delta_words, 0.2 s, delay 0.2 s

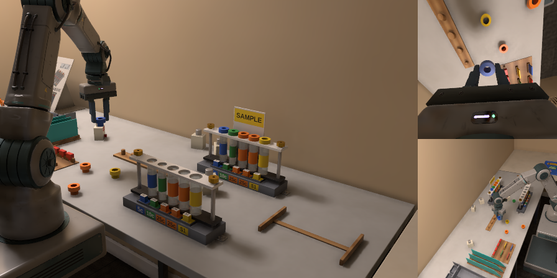R -363 402 1329, 0 100 0, -79 0 -61, 34. Base. Camera 582, 1 33 94, 100 -2 0

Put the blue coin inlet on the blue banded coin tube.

R right 66 up 31 near 90 ccw 4 close 10 B500500500
